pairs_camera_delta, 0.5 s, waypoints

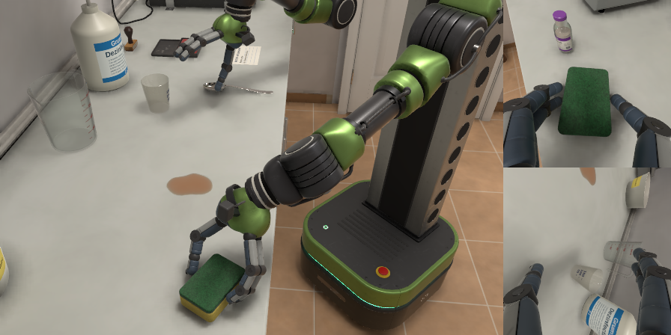R -117 -228 1052, -60 80 4, -50 -33 -80, 126, tips 0 -75 146, 12 74 147, -12 74 147. L -58 176 708, -41 91 1, -81 -36 45, 70, tips 0 44 146, 12 -44 147, -12 -44 147. Camera 617, -1 -77 -64

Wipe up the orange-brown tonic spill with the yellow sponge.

R: index index_x=+0 index_y=+0 index_z=+0 middle middle_x=+0 middle_y=+0 middle_z=+0 | L: grip=-25 thumb thumb_x=+0 thumb_y=-17 thumb_z=-2 index index_x=+0 index_y=+14 index_z=-1 middle middle_x=+0 middle_y=+14 middle_z=-1
